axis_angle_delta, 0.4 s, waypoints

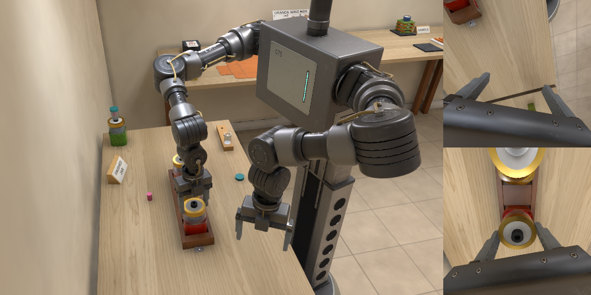R 477 11 985, 0 0 -100, -100 7 0, 71. L 430 311 1093, 0 0 -100, -68 73 0, 110. Base. Camera 858 825 1832, -42 -71 -57, -87 50 1

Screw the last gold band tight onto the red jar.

right position: 0.0 -0.1 0.0; rotation: 0.02 0.00 -1.00 19.1; gripper: 6.2
left position: 0.0 0.0 0.0
base: 0.0 0.0 0.0
